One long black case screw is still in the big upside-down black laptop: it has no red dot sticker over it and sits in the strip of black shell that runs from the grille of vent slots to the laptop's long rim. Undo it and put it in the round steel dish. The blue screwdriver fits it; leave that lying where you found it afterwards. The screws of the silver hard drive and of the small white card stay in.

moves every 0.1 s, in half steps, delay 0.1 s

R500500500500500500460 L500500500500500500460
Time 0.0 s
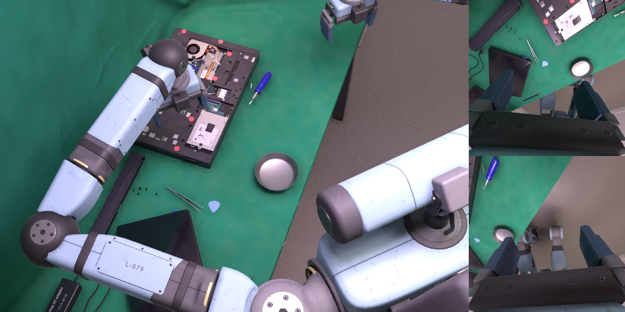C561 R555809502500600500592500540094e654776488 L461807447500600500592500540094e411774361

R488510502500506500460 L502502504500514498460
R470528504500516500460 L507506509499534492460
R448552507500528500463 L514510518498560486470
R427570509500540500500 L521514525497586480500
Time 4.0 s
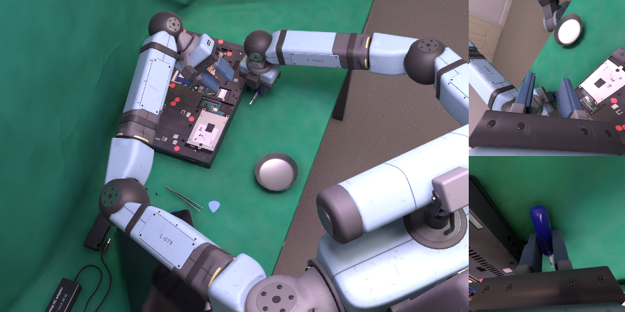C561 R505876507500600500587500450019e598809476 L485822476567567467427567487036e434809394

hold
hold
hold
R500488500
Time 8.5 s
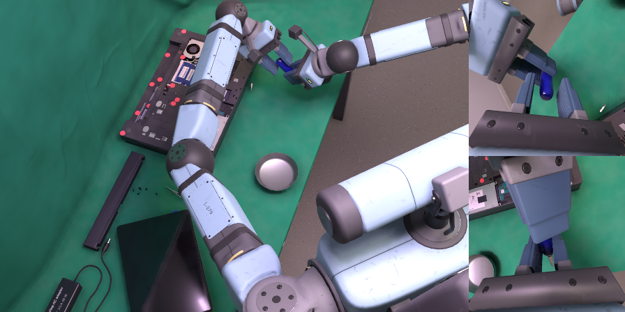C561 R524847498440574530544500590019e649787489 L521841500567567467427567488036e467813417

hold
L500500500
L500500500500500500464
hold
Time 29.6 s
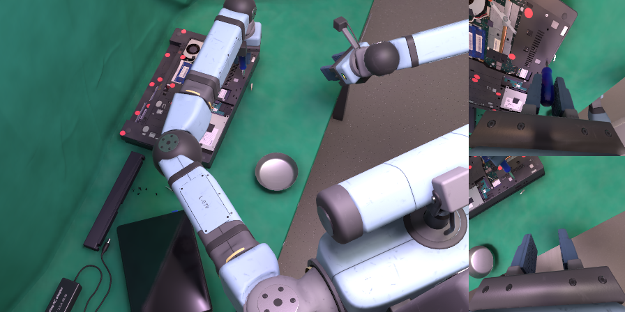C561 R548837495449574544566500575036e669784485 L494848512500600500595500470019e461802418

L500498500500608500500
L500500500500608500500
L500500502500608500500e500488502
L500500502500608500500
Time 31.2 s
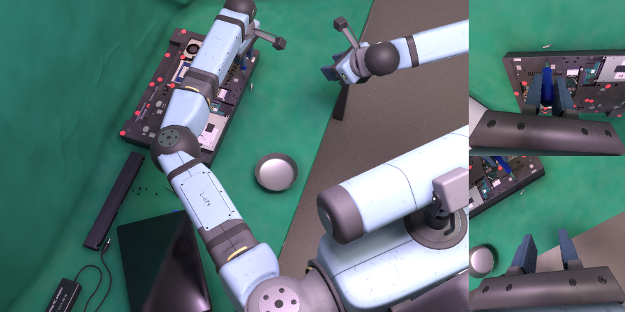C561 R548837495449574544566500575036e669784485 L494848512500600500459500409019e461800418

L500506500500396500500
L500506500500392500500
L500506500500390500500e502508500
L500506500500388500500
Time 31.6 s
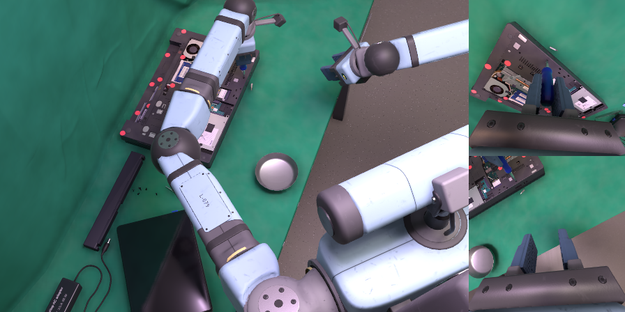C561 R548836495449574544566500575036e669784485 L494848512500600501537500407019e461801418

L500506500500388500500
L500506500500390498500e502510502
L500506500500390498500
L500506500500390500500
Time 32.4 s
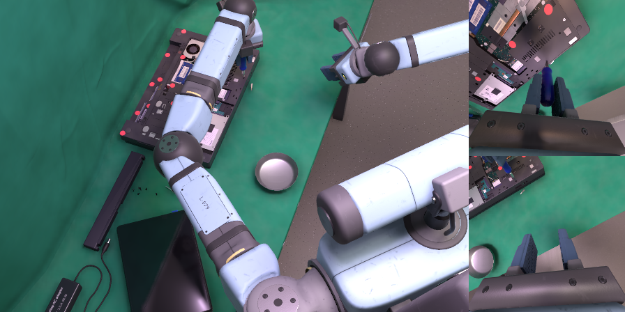C561 R548837495449574544566500575036e669784485 L494848512500600500589500546019e462805417

L502506500500388500500
L500506500500390498500
L500506500500390498500
L500506500500390498500e502508500
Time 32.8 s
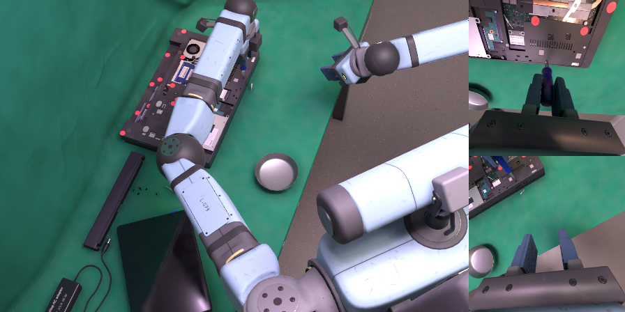C561 R548837495449574544566500575036e669784485 L494848512499600500524500597019e463807417

L500506500500390498500
L500506502500390500500
L500506502500390500500
L500506502502400500500
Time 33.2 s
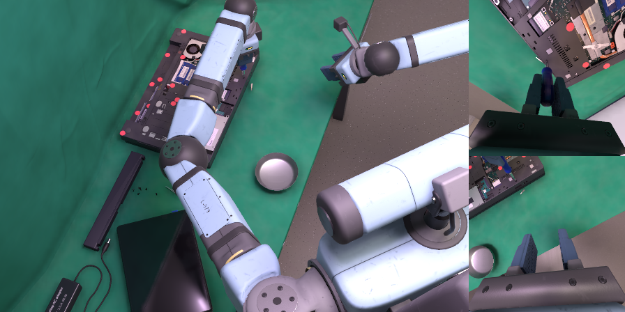C561 R548837495449574544566500575036e669784485 L495848512500600499445500584019e464809417

L500506500502416500500e502512498
L500500500500450500500
L500496500500488498500
L500494500500530500500
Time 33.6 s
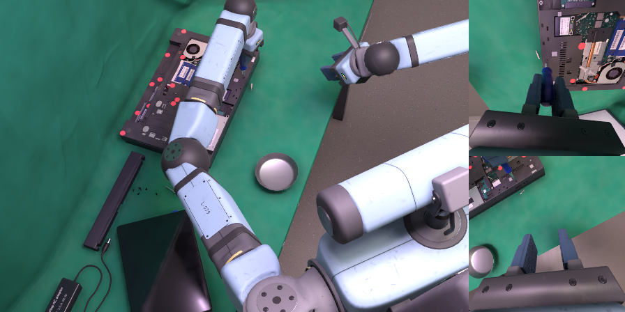C561 R548837495449574544566500575036e669784485 L495848512500600500418500557019e465810417

L500494500500568500500
L502496500500590500500e494486501
L500500500500602500500
L500500500500606500500
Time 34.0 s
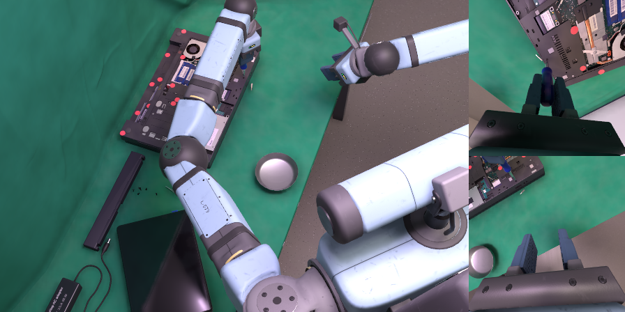C561 R548837495449574544566500575036e669784485 L495847512500600500469500595019e464808417

L500500500500608500500e494486501
L500500500500608500500
L498500498500608500500
L498500498500608500500e492484501
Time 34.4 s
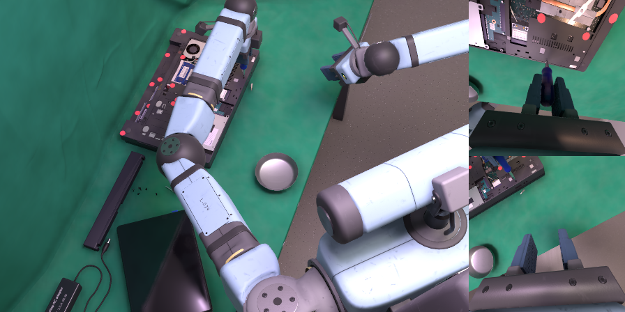C561 R548837495449574544566500575036e669784485 L495847512500600500550500587019e462806417

L500500500500608500500
L500498500500608500500
L500500500500608500500
L500500500500608500500
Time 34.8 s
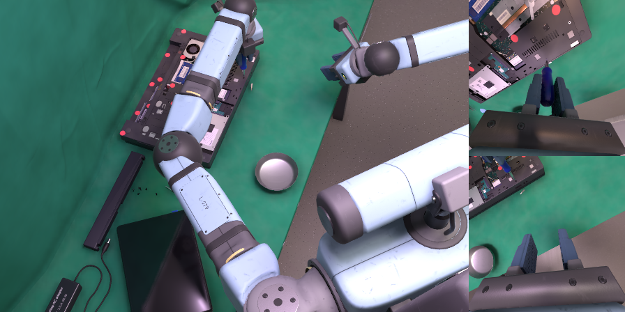C561 R548837495449574544566500575036e669784485 L494847512500600500598500521019e461803417

L500500500500608500500e496486501
L500500500500608500500
L500498500500608500500
L500500500500608500500
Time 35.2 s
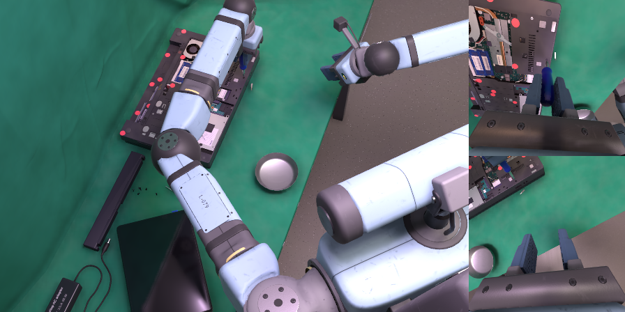C561 R548837495449574544566500575036e669784485 L494847512501600500581500442019e461801418

L500500500500608502500e498486502
L500500500500608502500
L500498502500608500500
L500500502500608500500
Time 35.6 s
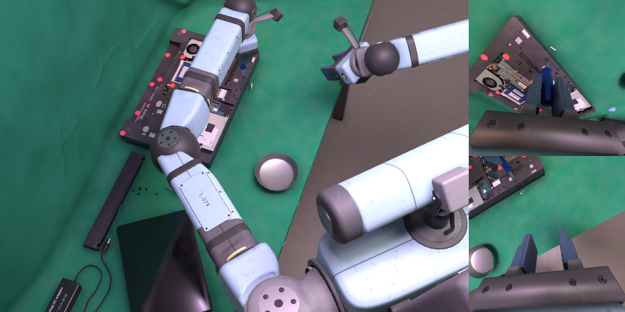C561 R548837495449574544566500575036e669784485 L494847512500600500511500401019e461799418

L500500500500606500500e498492500
L500500500500596500500
L500502500500582500500
L500508500500548500500
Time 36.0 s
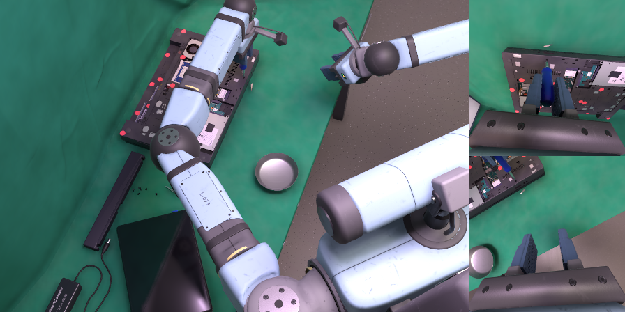C561 R548837495449574544566500575036e669784485 L494848512500600500442500419019e461799418

L500510500500516500500
L500506500
hold
hold
L500506500500464500500
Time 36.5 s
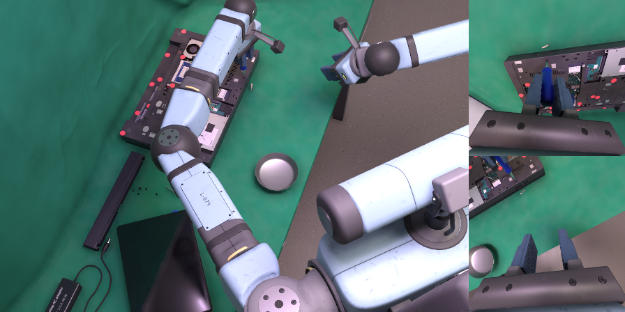C561 R548837495449574544566500575036e669784485 L494848512500600500436500423019e461799418

L500506500500426500500e500502498
L500506500500406500500
L500506500500396498500
L500506500500390498500e500510498
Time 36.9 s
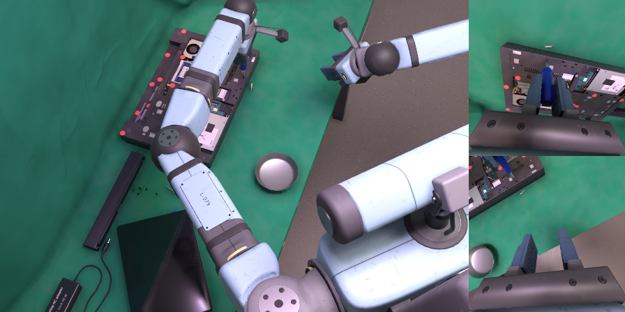C561 R548837495449574544566500575036e669784485 L494848512500600500486500401019e461800418

L500506500500390500500
L500506500500390500500
L500506500500390500500e499508496
L500506500500390498500
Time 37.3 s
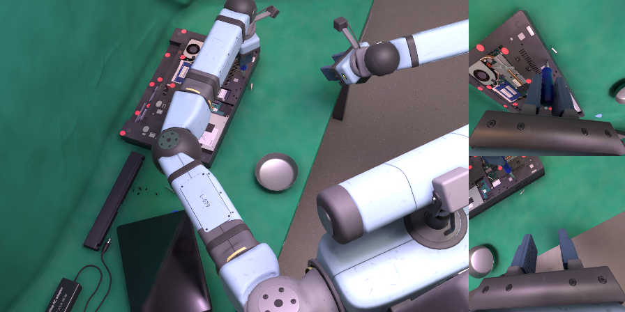C561 R548837495449574544566500575036e669784485 L494848512500600500564500423019e461801418

L500506500500388498500
L500506500500390500500e502510498
L502506500500390500500
L502506500500388500500
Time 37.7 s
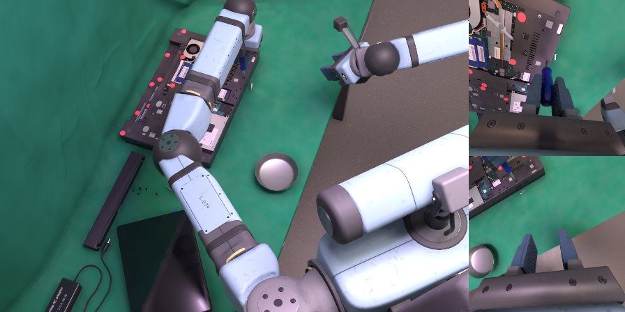C561 R548836495449574544566500575036e669784485 L494848512500600500600500496019e462803418

L500506500500390498500e502508500
L500506500500390498500
L500506500500388498500
L502506500500390500500
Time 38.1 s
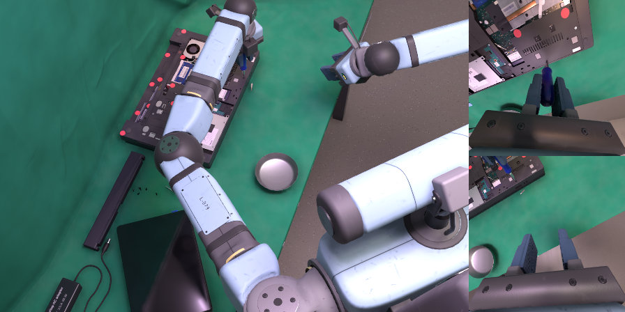C561 R548837495449574544566500575036e669784485 L495848512500600500570500572019e462805417

L502506500500390500500e504512499
L500506500500390498500
L500506500500390498500
L500506500500390498500e504512499
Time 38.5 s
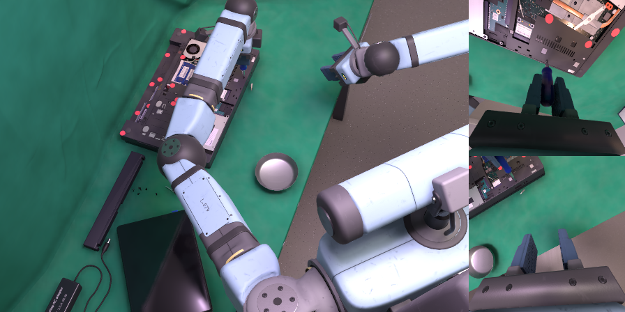C561 R548837495449574544566500575036e669784485 L495848512500600500493500600019e464808417

L500506502500392498500
L500506502500400498500
L500506500500416500500
L500500500500450500500
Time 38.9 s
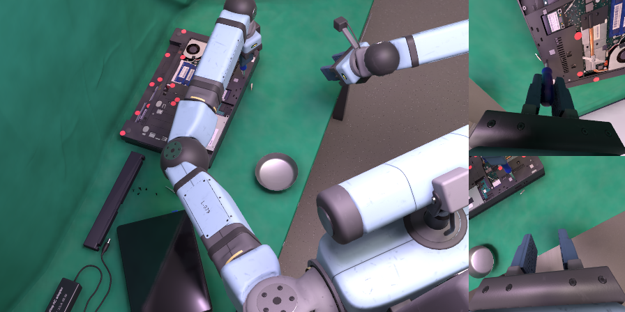C561 R548837495449574544566500575036e669784485 L495848512500600500426500567019e465811417

L500496500500488500500e496492501
L500494500500532500500
L500494500500568500500
L502498500500590500500
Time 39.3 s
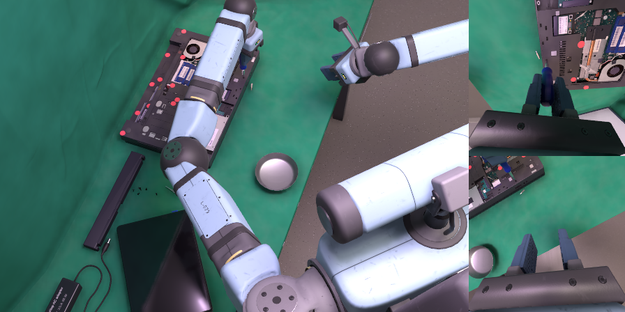C561 R548837495449574544566500575036e669784485 L495847512500600500429500571019e464809417

L500500500500602500500
L500500500500608500500e492484499
L500498500500608500500
L498498498500608500500
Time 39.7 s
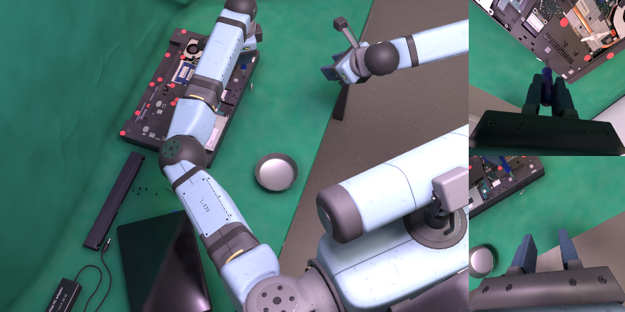C561 R548837495449574544566500575036e669784485 L495847512499600500500500600019e463806418

L500502498500608498500
L500500500500608500500e494486501
L500500500500608500500
L500498500500606500500
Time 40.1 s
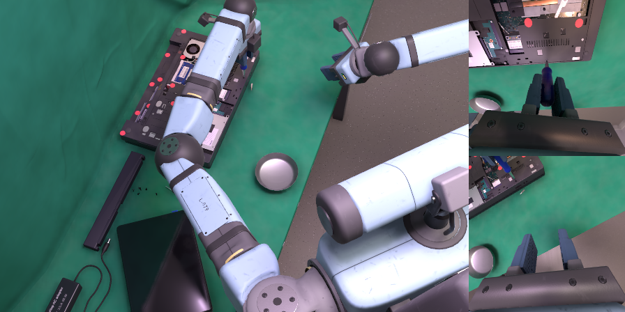C561 R548837495449574544566500575036e669784485 L495847512500600500574500567019e462804417

L500500500500608500500
L498500500500608500500e496486501
L498500500500608500500
L500498500500608500500
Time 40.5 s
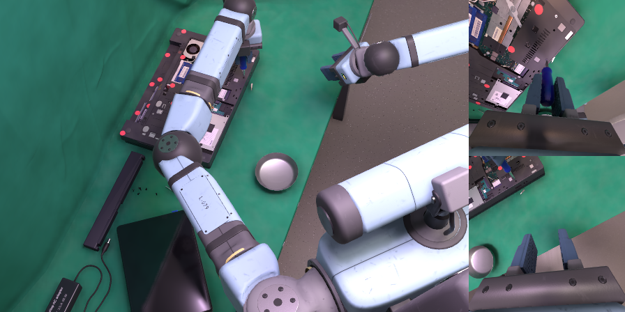C561 R548837495449574544566500575036e669784485 L494847512500600500600500490019e461802418

L500500500500608502500
L500500500500608502500e498488502
L500500500500608500500
L500498500500608500500
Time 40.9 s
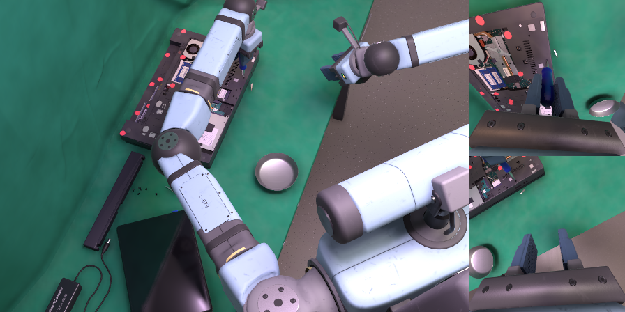C561 R548837495449574544566500575036e669784485 L494847512500600500559500420019e461800418

L500500500500608500500e498490500
L500500502500608500500
L500500502500606500500
L500500500500598500500
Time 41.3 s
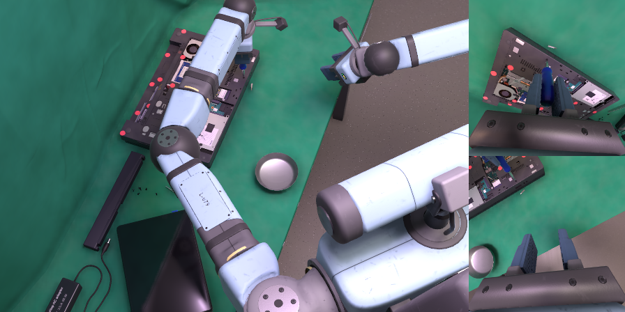C561 R548837495449574544566500575036e669784485 L494847512500600500481500402019e461799418

L500502500500582500500e498492500
L500506500500548500500
L500510500
hold
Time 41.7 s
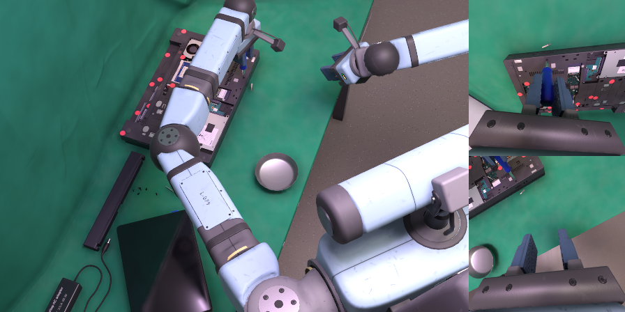C561 R548837495449574544566500575036e669784485 L494848512500600500436500423019e461798418

L500506500500500500500
hold
hold
L500506500500464500500
L500506500500426500500
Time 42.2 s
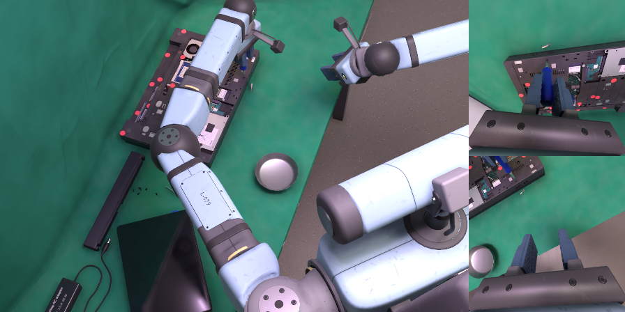C561 R548837495449574544566500575036e669784485 L494848512500600500439500421019e461799418

L500506500500406500500
L500506500500396500500e500504498
L500506500500390500500
L500506500500390498500
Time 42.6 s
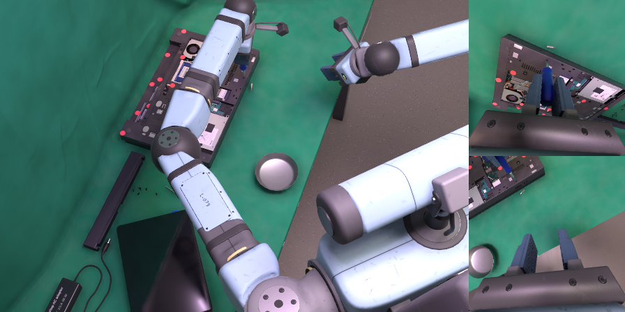C561 R548836495449574544566500575036e669784485 L494848512500600500507500400019e461800418

L500506500500390498500
L500506500500390500500e499506496
L502506500500390500500
L500506500500390500500
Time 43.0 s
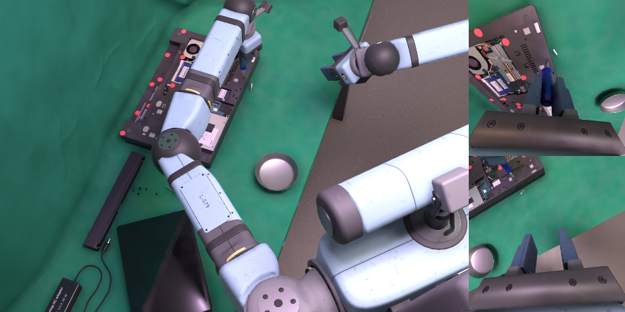C561 R548836495449574544566500575036e669784485 L494848512500600500579501438019e461802418

L500506500500390498500
L500506500500388498500e500506498
L502506500500390500500
L502506500500390500500
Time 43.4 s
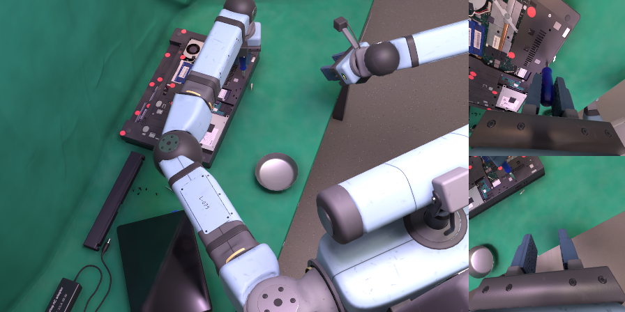C561 R548837495449574544566500575036e669784485 L494848512500600500598500518019e462803418

L502506500500390498500
L500506500500390498500
L500506500500390498500e502508500
L500506500500390498500
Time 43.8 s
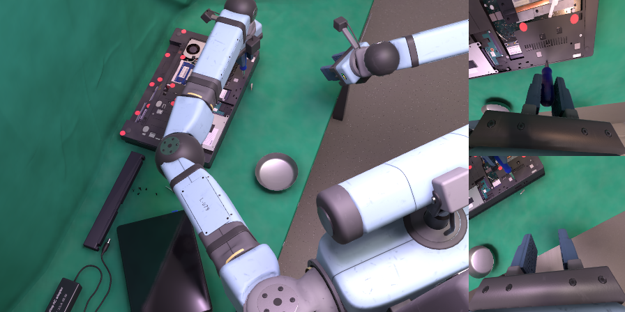C561 R548837495449574544566500575036e669784485 L495848512499600500553500585019e462806417

L500506500500390500500
L502506500500390500500
L500506500500390498500e504512499
L500506500500392498500
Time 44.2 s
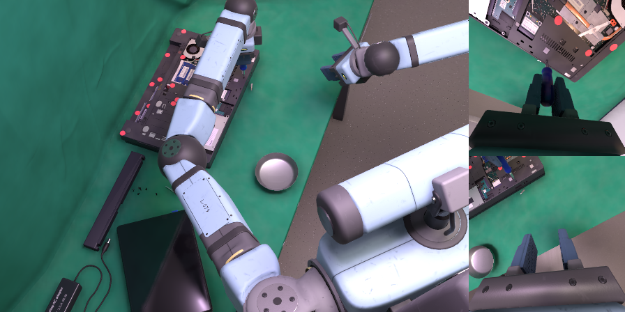C561 R548837495449574544566500575036e669784485 L495848512499600500473500596019e464808417

L500506500500400498500
L500506502500416500500
L500500500500450500500
L500496500500488500500
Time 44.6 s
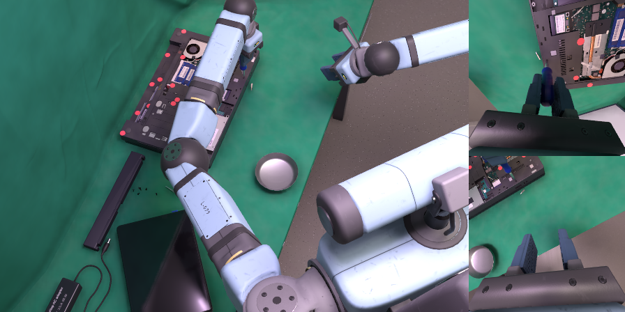C561 R548837495449574544566500575036e669784485 L495848512500600500419500558019e465811417

L500494500500532500500
L502494500500568500500e494484501
L500498500500590500500
L500500500500602500500
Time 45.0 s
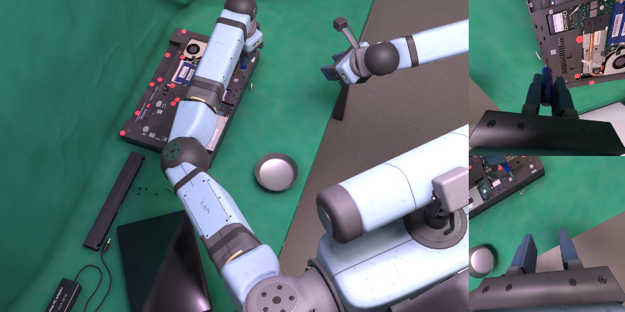C561 R548836495449574544566500575036e669784485 L495847512499600500442500582019e464808417

L500500500500608498500e492486501
L500498500500608500500
L498498498500608500500
L500500498500608500500
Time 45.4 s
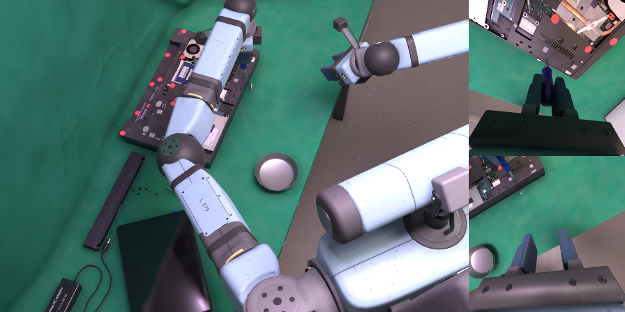C561 R548837495449574544566500575036e669784485 L495847512500600500521500598019e462806417

L500500500500608500500e496486501
L500500500500608500500
L498500500500608500500
L500500500500608500500
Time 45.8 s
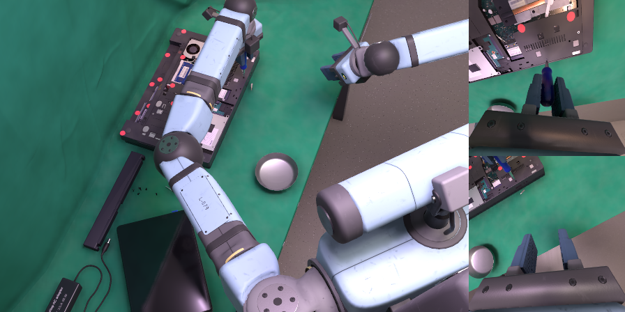C561 R548837495449574544566500575036e669784485 L495847512500600500587500550019e462804417

L500500500500608500500e496486502
L500500500500608500500
L500500500500608500500
L500498500500608500500
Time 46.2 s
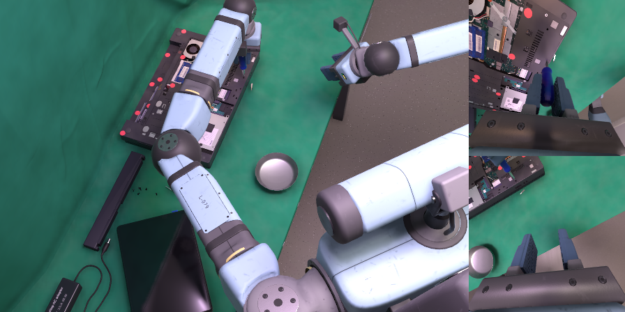C561 R548837495449574544566500575036e669784485 L494847512500600500595500470019e461802418

L500498500500608502500e498486502
L500500500500608502500
L500500500500608500500
L500502502500608500500
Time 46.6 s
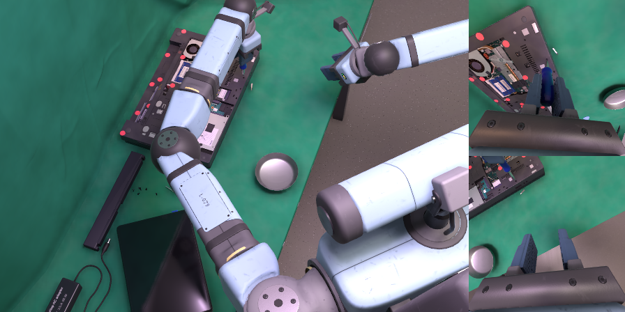C561 R548837495449574544566500575036e669784485 L494847512500600500541500409019e461800418

L498500502500608500500e500492502
L500500500500606500500
L500500500500598500500e498490500
L500502500500582500500
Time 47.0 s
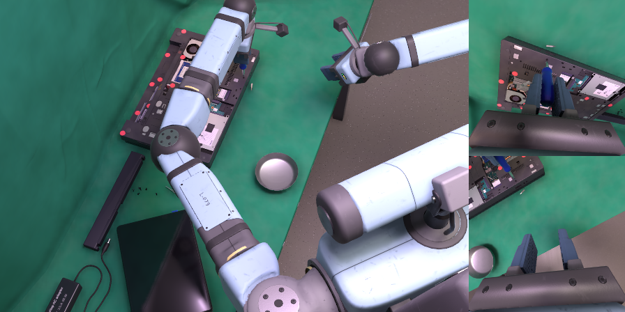C561 R548837495449574544566500575036e669784485 L494847512500600500462500408019e461798418

L500506500500548500500
L500510500
hold
L500506500
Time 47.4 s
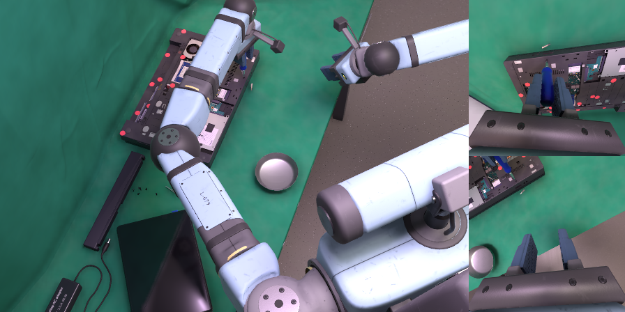C561 R548836495449574544566500575036e669784485 L494848512500600500436500423019e461798418

hold
hold
hold
L500506500500464500500
L500506500500428498500
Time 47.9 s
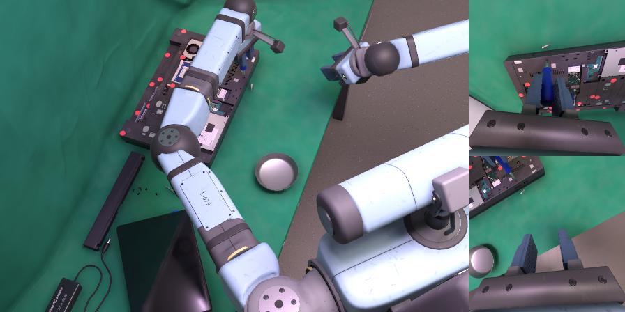C561 R548837495449574544566500575036e669784485 L494848512500600500439500421019e461799418

L500506500500406498500e500504500
L500506500500394500500
L500506500500390500500
L500506500500390500500
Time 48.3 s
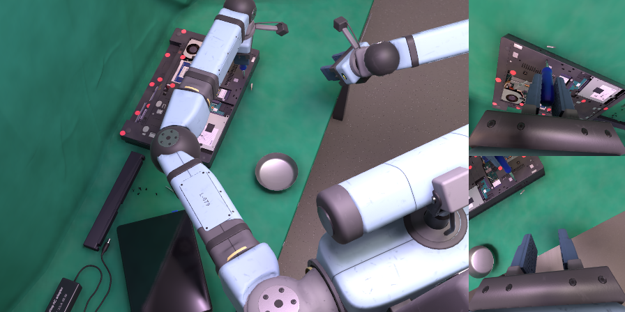C561 R548836495449574544566500575036e669784485 L494848512500600500497500400019e461799418

L500506500500390500500e502510500
L500506500500390500500
L500506500500390498500e500508498
L500506500500390498500
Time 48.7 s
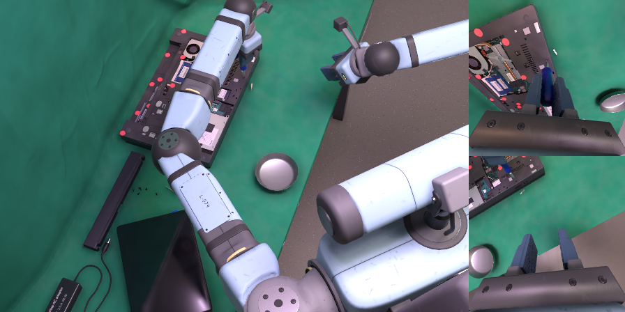C561 R548837495449574544566500575036e669784485 L494848512500600500579500438019e461802418

L502506500500390500500
L502506500500388500500e502508500
L502506500500388500500
L500506500500390498500
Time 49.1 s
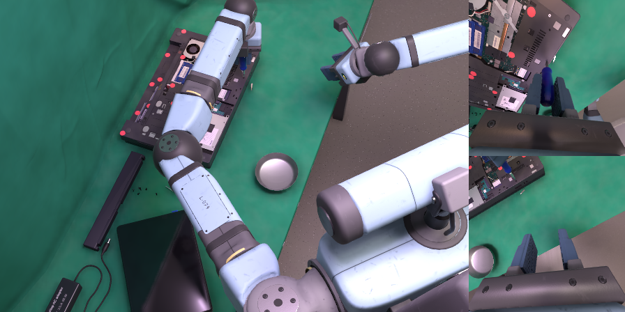C561 R548836495449574544566500575036e669784485 L495848512499600500598500517019e462803418

L500506500500390498500
L500506500500390498500e504512501
L502506500500390500500
L502506500500390500500
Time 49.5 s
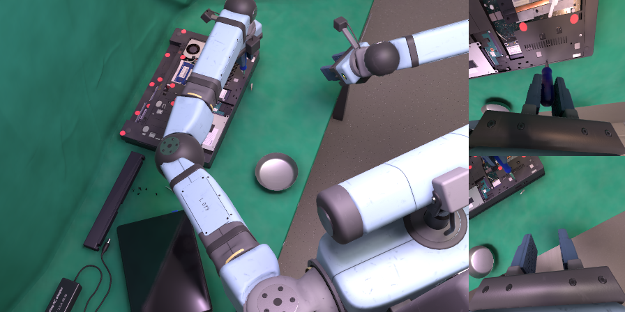C561 R548837495449574544566500575036e669784485 L495848512500600500553500585019e463806417

L500506500500390498500e504510501
L500506500500388498500
L500506500500388498500
L500506500500392498500
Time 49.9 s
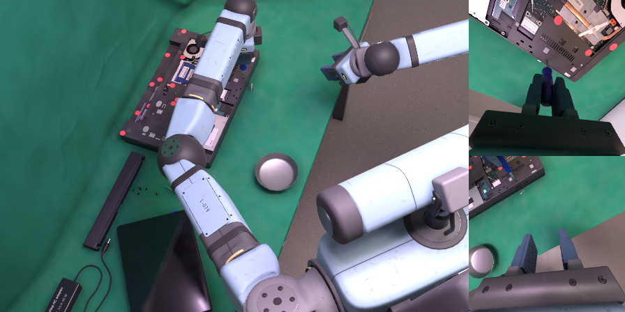C561 R548836495449574544566500575036e669784485 L495848512499600500473500596019e464808417

L500506500500402498500e504510499
L500506500500416500500
L500500500500450500500
L500496500500488500500
